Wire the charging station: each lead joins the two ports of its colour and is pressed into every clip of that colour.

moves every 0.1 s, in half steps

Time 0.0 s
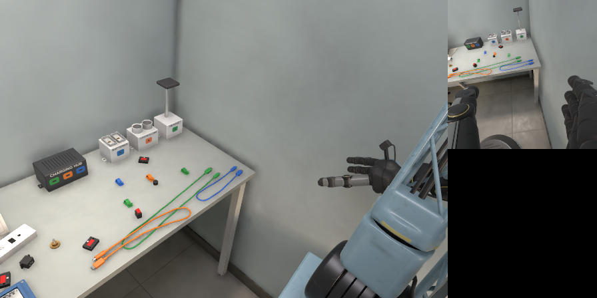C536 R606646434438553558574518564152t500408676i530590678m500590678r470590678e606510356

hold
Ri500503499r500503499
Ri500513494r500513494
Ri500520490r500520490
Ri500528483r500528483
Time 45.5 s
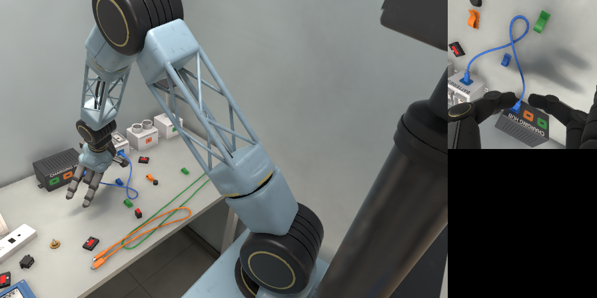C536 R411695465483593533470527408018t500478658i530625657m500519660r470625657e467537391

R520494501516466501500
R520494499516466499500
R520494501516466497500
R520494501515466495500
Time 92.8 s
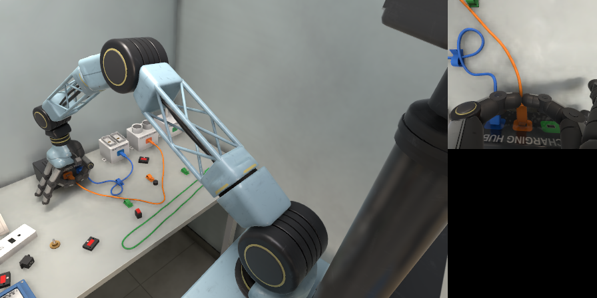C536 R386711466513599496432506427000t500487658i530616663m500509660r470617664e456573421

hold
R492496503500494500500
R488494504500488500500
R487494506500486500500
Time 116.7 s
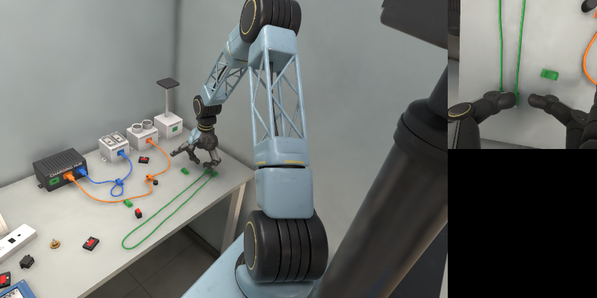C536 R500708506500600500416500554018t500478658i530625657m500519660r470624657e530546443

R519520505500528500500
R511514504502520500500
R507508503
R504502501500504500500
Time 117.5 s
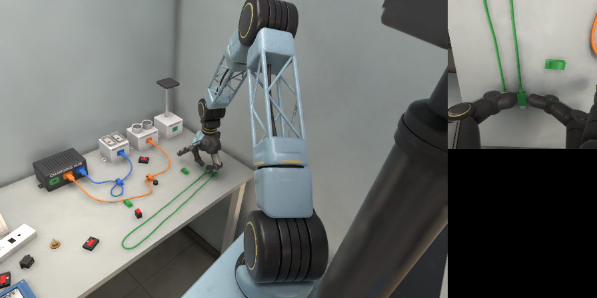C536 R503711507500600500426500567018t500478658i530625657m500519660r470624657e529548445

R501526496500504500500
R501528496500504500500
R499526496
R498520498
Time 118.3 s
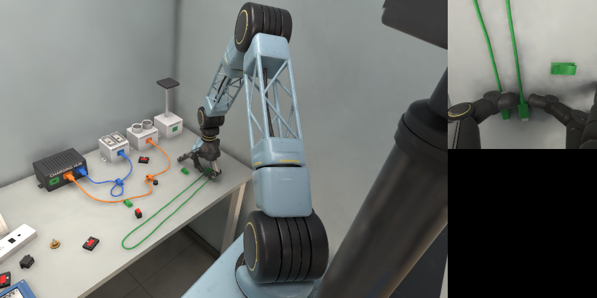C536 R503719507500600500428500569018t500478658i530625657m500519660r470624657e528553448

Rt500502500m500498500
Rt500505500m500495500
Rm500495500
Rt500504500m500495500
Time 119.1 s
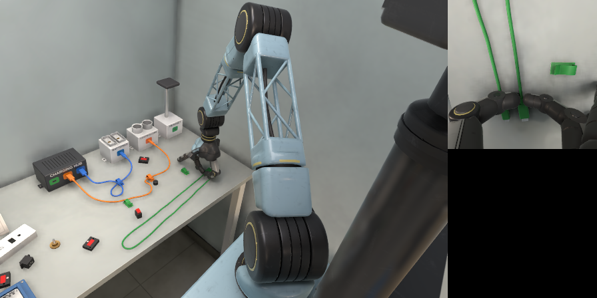C536 R503719507500600500428500569002t500485658i530625657m500510660r470624657e528553448

Rt500504500
R500496500t500499500m500499500
R500492500t500505496i500497502m500490494r500497503
R500484500t500511493i500494505m500482488r500494505
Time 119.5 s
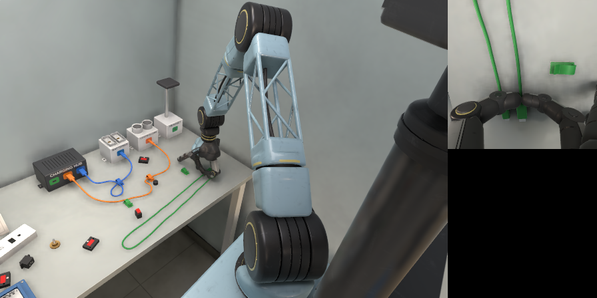C536 R503718507500600500428500569000t500486658i530624658m500508661r470624657e528552448

R500476498t500515490i500493506m500476483r500493506
R500464500i500492506m500477484r500492506
R500458500i500492506r500492506
R500464500i500492506r500492506
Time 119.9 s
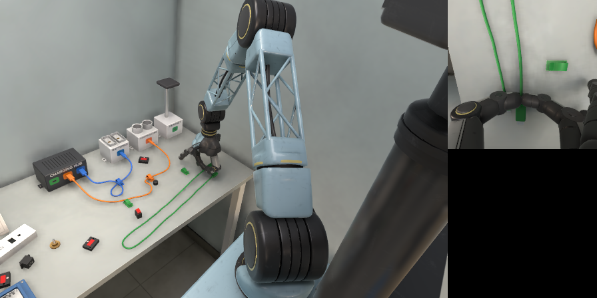C536 R503712507500600500428500569000t500487658i530615665m500508661r470615665e529548445

R500476500i500492505r500492505
R502488500i500492505r500492505
Ri500492505r500492505
Ri500492505r500492505
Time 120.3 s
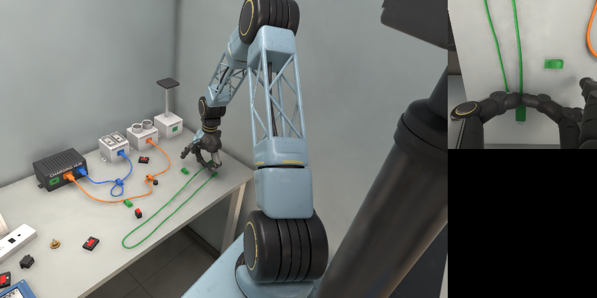C536 R504708506500600500428500569000t500487658i530605671m500508661r470605671e529546443

Ri500492504r500492504
hold
R497494496502498500500r500496502
R495484493502496500500i500497501r500496502
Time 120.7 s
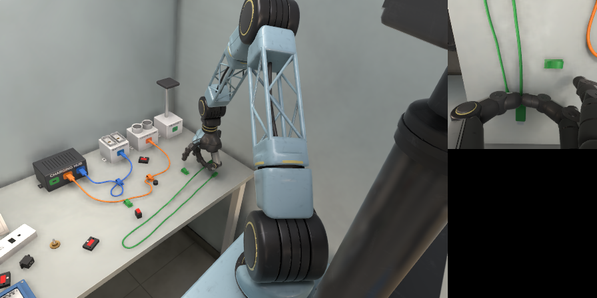C536 R503708506500600500428500569000t500487658i530597675m500508661r470598675e529546443

R492468487502490500500
R491454481504484501500
R486436474506478501500
R483420468506474501500
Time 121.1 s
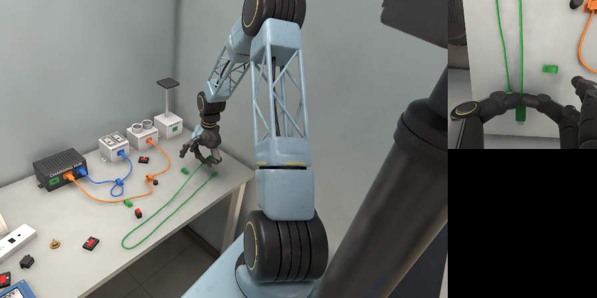C536 R501699503499600503421497561000t500487658i530595676m500508661r470595677e530538436

R480408463506470501500
R479402461506466501500
R477398459508464501500
R475398458508466501500
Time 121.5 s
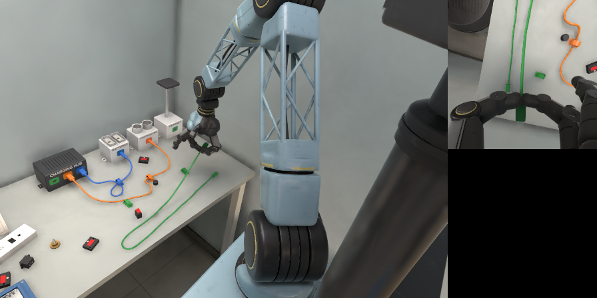C536 R497679495497600509409494540000t500487658i530595676m500508661r470595677e534524420

R477398457508466501500
R479398459508466499500
R477398461508466499500
R475398460508466499500
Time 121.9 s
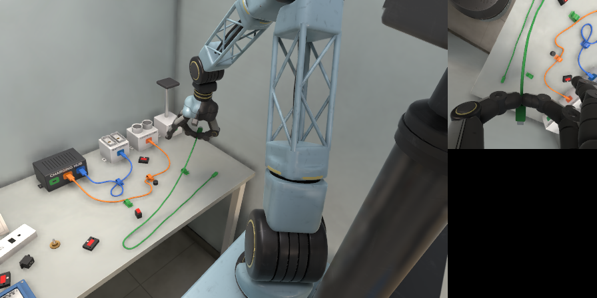C536 R492658487495599515402493516000t500487658i530595676m500508661r470595677e538513400

R477398459508466499500
R479398459508466499500
R477398461508466499500
R475398462508466499500
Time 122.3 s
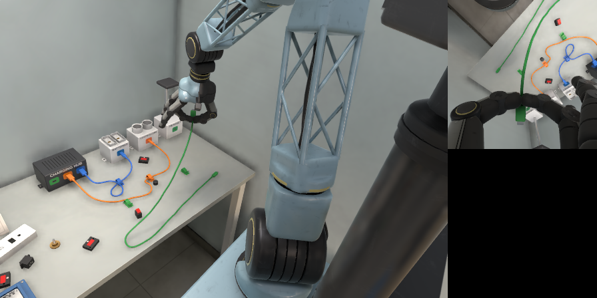C536 R487637478492598520401494491000t500487658i530595676m500508661r470594677e539506380

R475398462510466498500
R475398460510466498500
R477398459510466498500
R477398461510466498500
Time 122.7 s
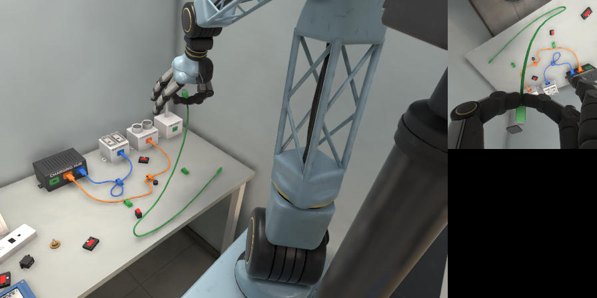C536 R482616470488596525406497466000t500487658i530595676m500508661r470594677e538502358

R478398463510466498500
R477400461510468496500e492500414
R473408462510470498500
R467420463508472499500
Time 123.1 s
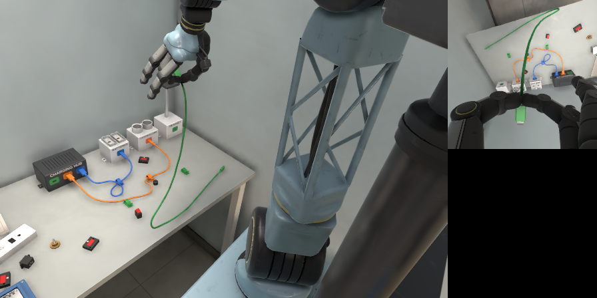C536 R477595461483594529416502445000t500487658i530595676m500508661r470594677e537502340

R459442462506474499500
R449464464504480501500
R435494464503486504500
R425516466499492504500
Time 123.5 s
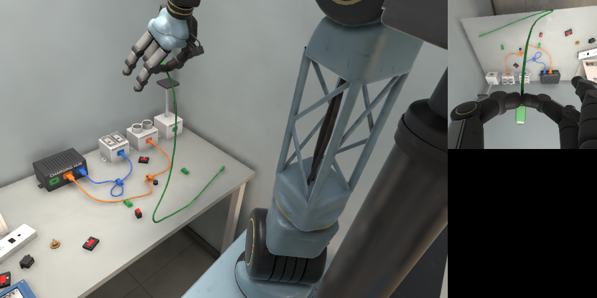C536 R466587453478593530425504434000t500487658i530595676m500508661r470594677e537502334

R417538465497494505500
R413550466495496507500
R411556464495498507500
R411556466495500507500
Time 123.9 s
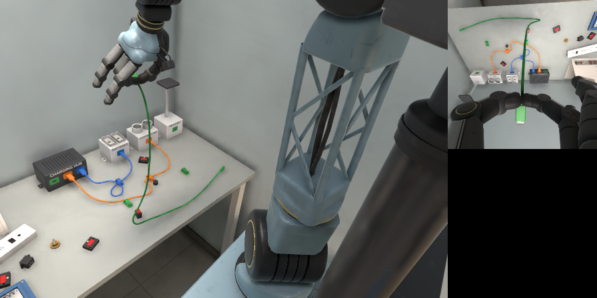C536 R448596446474593527427500432000t500487658i530595676m500508661r470594677e537502341

R409556466495498505500
R409554466495498505500
R409554466495498505500
R409554464495498507500
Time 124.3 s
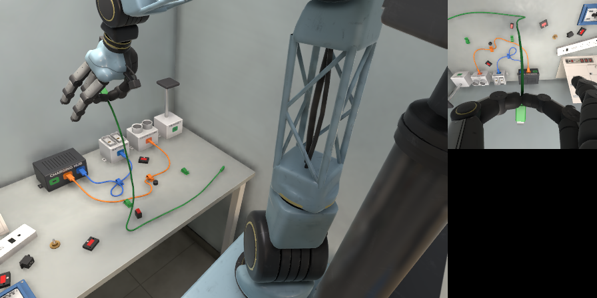C536 R430608439472593524428496431000t500487658i530595676m500508661r470594677e534502357

R409556464495498505500e477512593
R409556464495498505500e469518596
R410556468495500505500e461522592
R409556466495498505500
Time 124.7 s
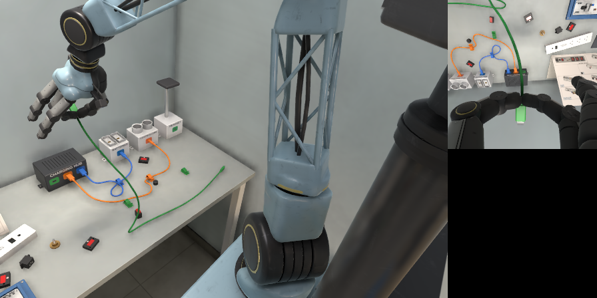C536 R411619432469593520428491431000t500487658i530595676m500508661r470594677e528506376

R409556464497498505500
R409556466497498505500
R411554464496500503500
R411556466496500503500
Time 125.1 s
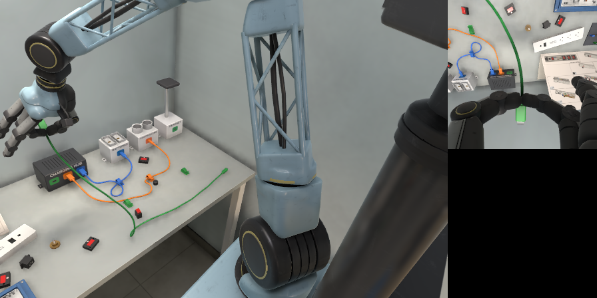C536 R392631425467593517429488431000t500487658i530595676m500508661r470594677e514512390

R416558469496498503500
R423560476496498501500
R441564489495498497500
R460570501497498492500
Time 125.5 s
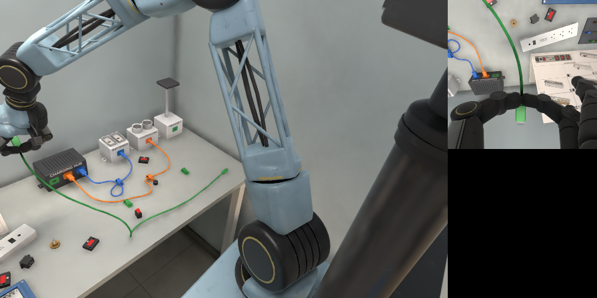C536 R376643419468594513430486430000t500487658i530595676m500508661r470594677e498521398

R483576517496498490500
R501582528494498487500
R519588541493498481500
R530592548492498479500e468558562
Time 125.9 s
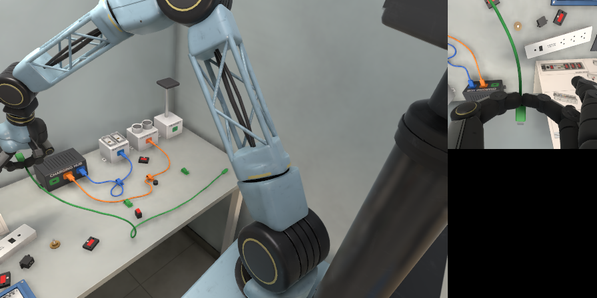C536 R375660425478597509430491430000t500487658i530595676m500508661r470594677e488531407

R535592549492498479500e472562563
R535592549492496479500
R533592551490496479500
R533592549490496479500
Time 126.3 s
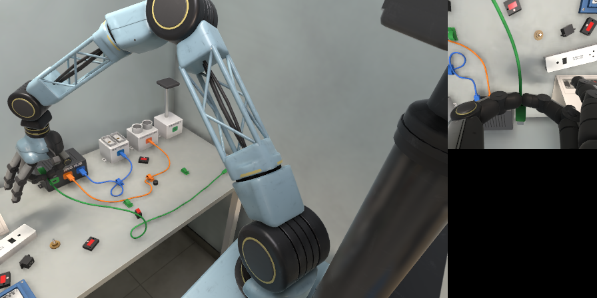C536 R382680435493600502430497428000t500487658i530595676m500508661r470594677e482545420

R529588550490498479500
R520582547493498481500
R505572544493498485500
R496564539494498487500
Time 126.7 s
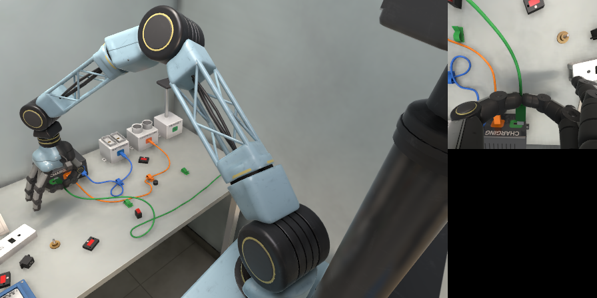C536 R387697444506600496432501427000t500487658i530595676m500508661r470594677e475560430

R488552535494500491500
R481542530497500492500
R480528524
R481522517500500498500
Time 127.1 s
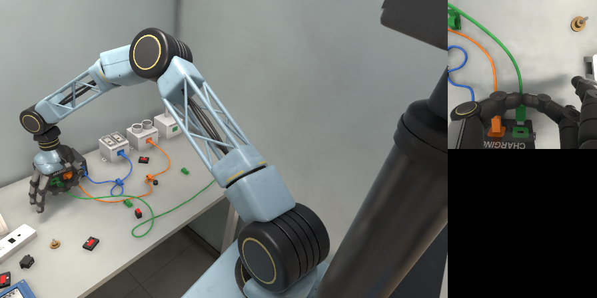C536 R384706451512599493432503427000t500487658i530595676m500508661r470594677e469573434

R486514512500500498500
R491508508
R496502503
hold
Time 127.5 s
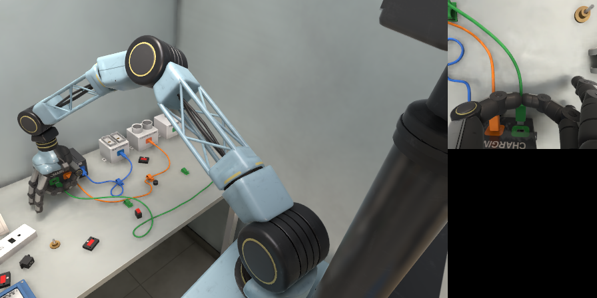C536 R382708452513599492432503427000t500487658i530595676m500508661r470594677e467577434

hold
R493504507
R486506512
R484506513
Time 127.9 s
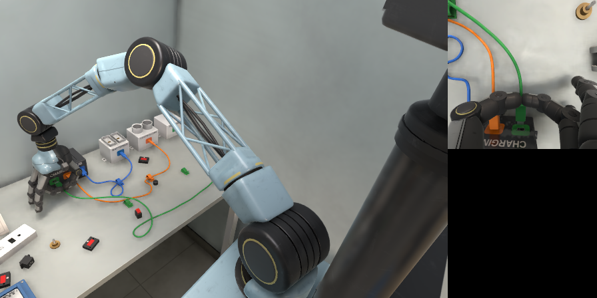C536 R380709454513599492432503427000t500487658i530595676m500508661r470594677e466579434

R488500510
R493498507
R495500505
R496504503
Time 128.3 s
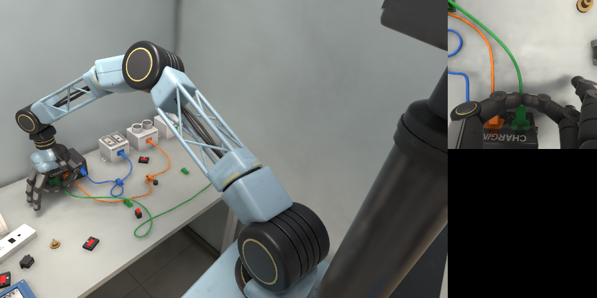C536 R378709455513599492432503427000t500487658i530595676m500508661r470594677e465581434

R496504503
R497502505
R497498505
hold
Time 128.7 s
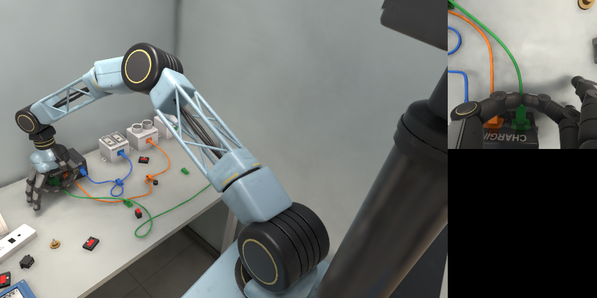C536 R378710456513599492432503427000t500487658i530595676m500508661r470594677e464582434

hold
hold
R495498505
R491498508
R489500510
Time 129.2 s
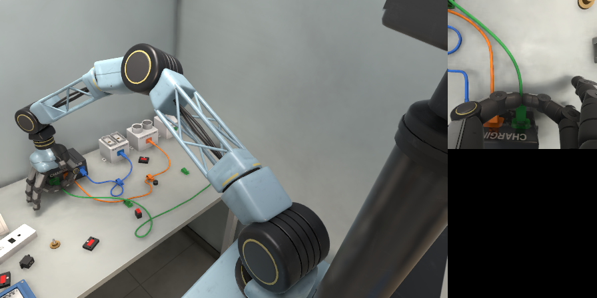C536 R377710456513599492432503427000t500487658i530595676m500508661r470594677e464582434

R488498510
R486498511
R486498512
hold
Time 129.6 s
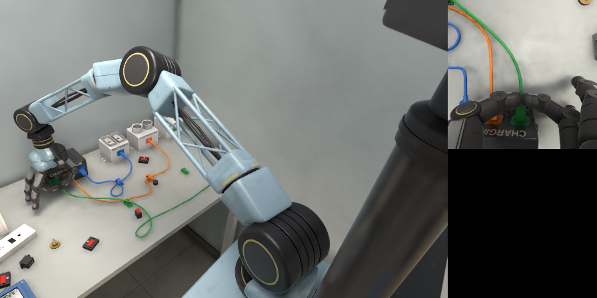C536 R376710457514599492432503427000t500487658i530595676m500507661r470594677e463584434

hold
hold
R498498502
R504498497e509496507
Re507498507
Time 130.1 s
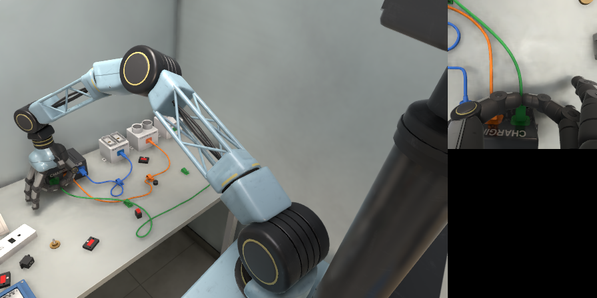C536 R376710457513599493432503427000t500487658i530595676m500508661r470594677e464583435

R504498497
hold
hold
R500500500
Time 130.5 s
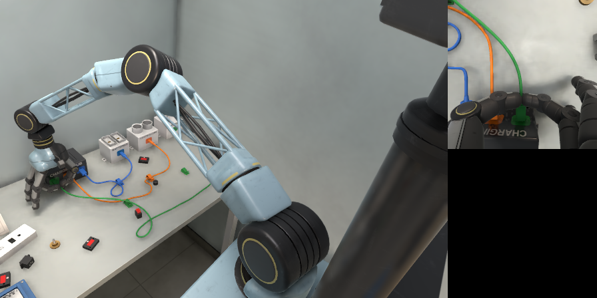C536 R376710457513599493432503427000t500487658i530595676m500508661r470594677e464583435

hold
hold
hold
Rt500515490m500476483
Rt500511493i500505498m500482487r500506497
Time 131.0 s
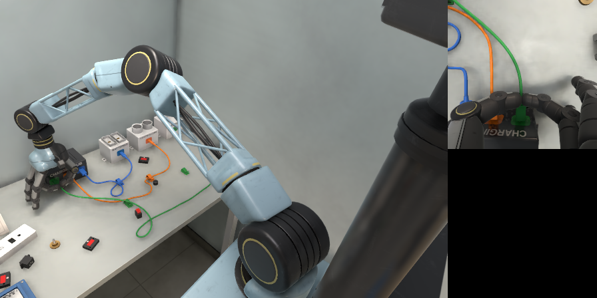C536 R376710457513599492432503427000t500487658i530595676m500508661r470595677e464583435

Rt500502497i500518490m500496494r500517491
Rt500494500i500522487m500508499r500521488
Rt500492501i500523484m500511500r500519488
Rt500492501m500512501r500513490
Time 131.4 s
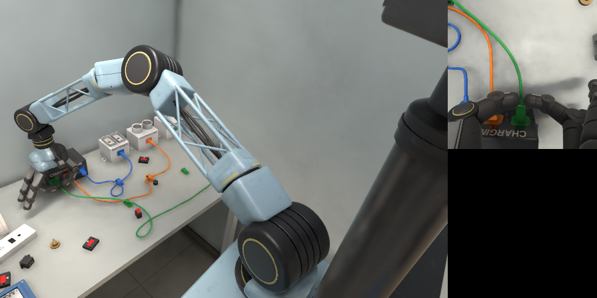C536 R376710457513599492432503427010t500482658i530619661m500515660r470617664e464583435

Rt500496500i500508493m500506500r500509492
Rm500501500r500506494
hold
R502496498
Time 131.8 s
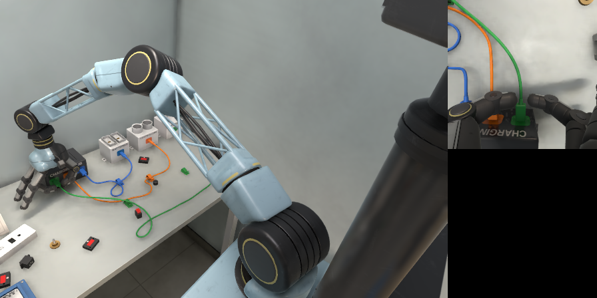C536 R376710457513599492432503427016t500480657i530624657m500518660r470624657e464583435

R504492497
R507484495r500501500
R511478490
R519470483
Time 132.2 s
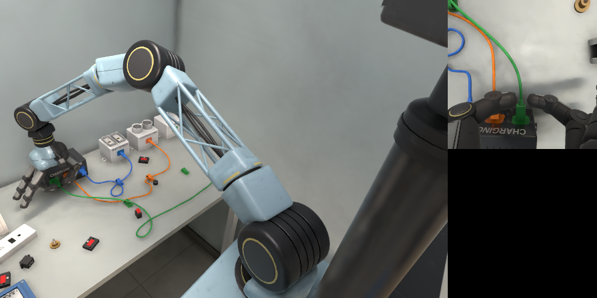C536 R378706455513599493432503427016t500479658i530624657m500518660r470626656e465580435

R530466473
R539464467
R542466463
R534472470
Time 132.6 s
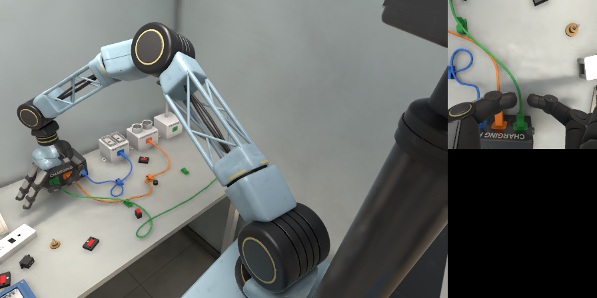C536 R386699448513599493432503427016t500479658i530624657m500518660r470625657e471569433

R523482482
R511492492
hold
R502500498
hold
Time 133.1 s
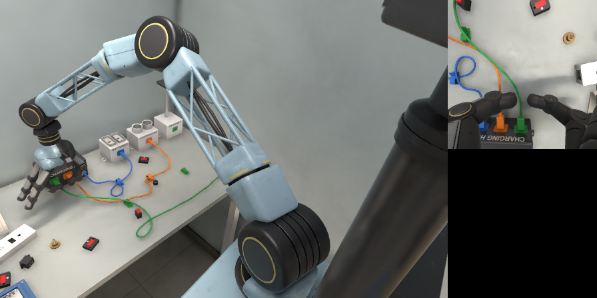C536 R388698447513599493432503427016t500479658i530624657m500518660r470625657e473565432

Rt500499500m500501500
R504498501501502504500
R511498504503504508500
R522496511511506516500m500501500
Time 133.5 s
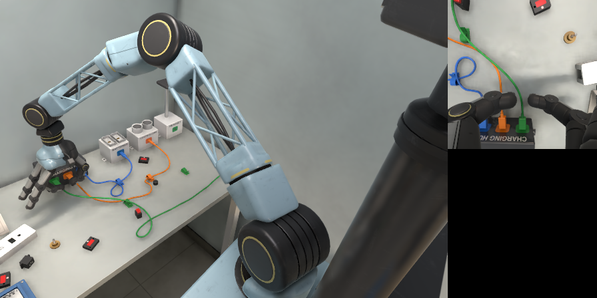C536 R389697447509599494431502428017t500479658i530624657m500519660r470625657e475563432

R533496515516508524500
R546494521517512528500
R557492525517516530500
R571492535517520528500
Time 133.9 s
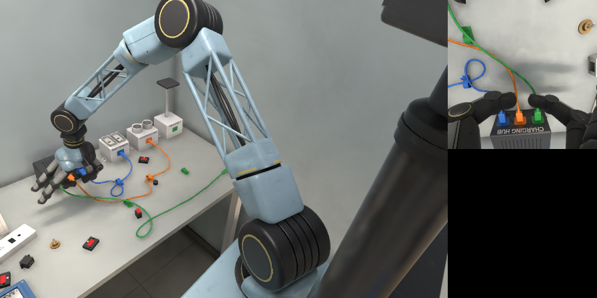C536 R399697452490599507424497435018t500479657i530624657m500519660r470625657e485549428

R584490539514524526500
R593490547512528522500
R598492551512530520500
R598492551511528518500
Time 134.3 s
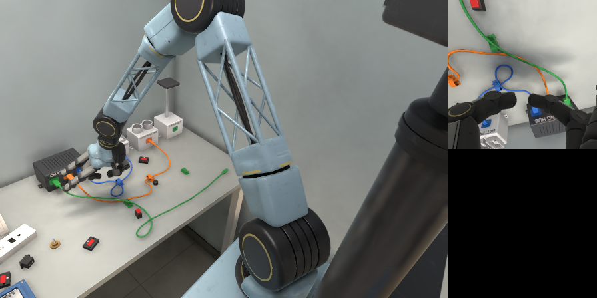C536 R418695462477595519414489451018t500479657i530624657m500519660r470625657e494536420

R597494549509528515500
R599500548506530513500
R599508546506530511500
R599512544505530507500
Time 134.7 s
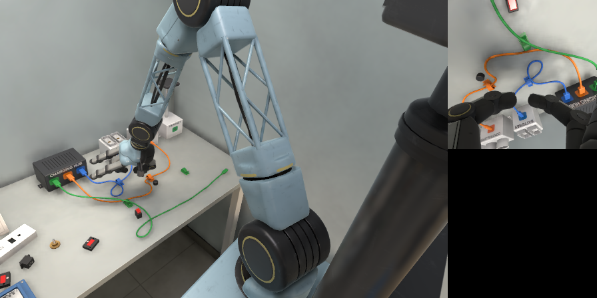C536 R438695472472592529407481469018t500479657i530624657m500519660r470625657e496530413

R600516542503528506500
R600520542501528504500
R600520542498530502500
R598520542496530501500
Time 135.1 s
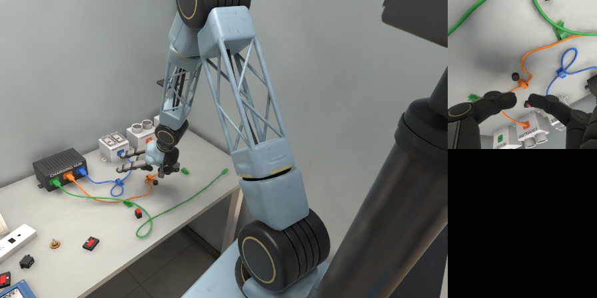C536 R459699481476591534403478489018t500479657i530624657m500519660r470625657e496531414

R598520542496530501500
R598520540494528499500
R594518539489528498500
R587516538489526496500
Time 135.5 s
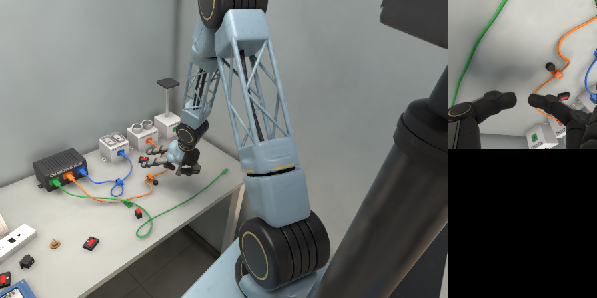C536 R479703489483593533403478511018t500479657i530624657m500519660r470625657e506532422

R581516535489524496500
R570514531487522496500
R572514533485522496500
R575512536485522496500e580518541
